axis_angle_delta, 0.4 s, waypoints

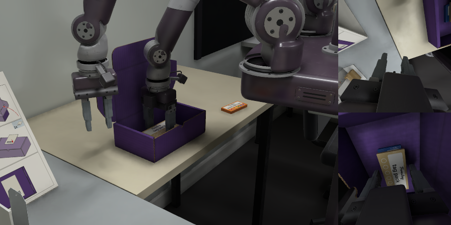R 385 127 37, -1 -1 -100, 98 -18 0, 70. L 399 376 152, 0 0 -100, -67 -74 0, 36. Base. Camera -163 1014 543, 46 -79 -40, -87 -50 -1

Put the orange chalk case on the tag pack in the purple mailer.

right position: 0.0 0.0 6.0; rotation: -0.32 -0.14 -0.94 0.3
left position: 0.0 0.0 0.0; gripper: 3.5
base: 0.0 -0.1 0.0
